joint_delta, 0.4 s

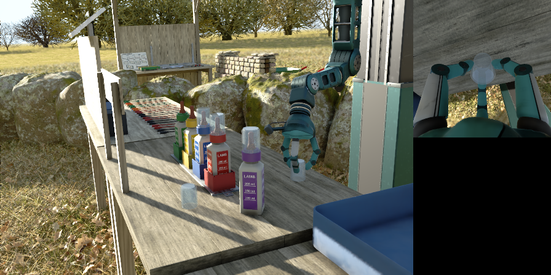R joints -24 -8 95 16 -50 155, 357 150 848, 0 0 -100, -73 -68 0, 37, tips 0 -26 151, 25 14 151, -22 13 151. Torso joints 836. Base. Camera 1002 1095 1250, -34 -90 -26, -93 36 -5

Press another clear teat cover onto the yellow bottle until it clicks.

R592480636515367472485t500538476i455474463m544475462 B500500500
